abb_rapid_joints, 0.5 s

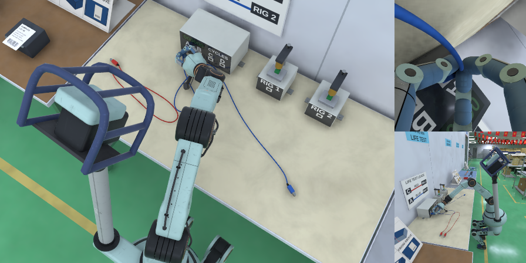R joints -20 29 88 99 37 -146, 620 392 44, 42 82 -39, -11 48 87, 2, tips 0 -10 147, 8 6 144, -3 6 142. Torso joints 49. Base. Camera -175 -239 1355, 37 27 -89, 56 -83 -2
MoveAbsJ [-20.2,29.3,88.3,99.2,37.2,-145.5], vmax, fine, tool0;
g_MoveTo 1.6;
Set_thumb [0.0,-9.5,147.1];
Set_index [7.9,5.5,144.2];
Set_middle [-3.3,6.5,142.2];
Set_torso [48.8];
Set_base [0.0,0.0,0.0];

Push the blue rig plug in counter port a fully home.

MoveAbsJ [-20.3,28.9,89.0,100.0,37.1,-146.4], vmax, fine, tool0;
g_MoveTo 0.0;
Set_thumb [0.0,6.3,138.5];
Set_index [-1.0,-0.3,139.1];
Set_middle [5.8,-5.6,133.4];
